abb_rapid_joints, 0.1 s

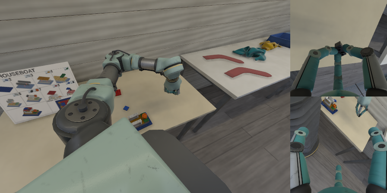R joints 47 59 -21 119 -89 100 -156, 384 -189 275, -4 83 -56, 100 3 -2, 142, tips 0 -82 147, 71 41 147, -71 41 147. L joints 76 55 -75 124 -152 110 54, 500 263 129, 39 4 -92, 84 38 37, 9, tips 0 19 146, 6 -7 143, -7 -7 143. Torso joints 281. Base. Camera 80 56 574, 44 49 -75, 75 -67 -1
T_ROB_R: MoveAbsJ [47.3,58.6,-21.2,118.8,-88.9,99.7,-156.1], vmax, fine, tool0;
T_ROB_R: g_MoveTo 142.1;
T_ROB_R: Set_thumb [0.0,-81.8,146.7];
T_ROB_R: Set_index [70.7,40.8,146.7];
T_ROB_R: Set_middle [-70.7,40.8,146.7];
T_ROB_L: MoveAbsJ [76.2,54.9,-75.3,123.7,-152.4,109.8,53.8], vmax, fine, tool0;
T_ROB_L: g_MoveTo 9.0;
T_ROB_L: Set_thumb [0.0,18.7,145.8];
T_ROB_L: Set_index [6.5,-6.7,143.1];
T_ROB_L: Set_middle [-6.8,-6.7,143.3];
Set_torso [281.0];
Set_base [0.0,0.0,0.0];

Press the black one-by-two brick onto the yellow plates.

T_ROB_R: MoveAbsJ [47.4,58.4,-21.5,118.3,-89.1,99.8,-156.5], vmax, fine, tool0;
T_ROB_L: MoveAbsJ [76.1,54.6,-75.4,123.2,-152.4,109.6,53.7], vmax, fine, tool0;
T_ROB_L: g_MoveTo 6.1;
T_ROB_L: Set_thumb [0.0,-8.1,129.3];
T_ROB_L: Set_index [4.4,11.5,136.1];
T_ROB_L: Set_middle [-4.6,11.4,137.0];
Set_base [-51.6,17.3,0.0];
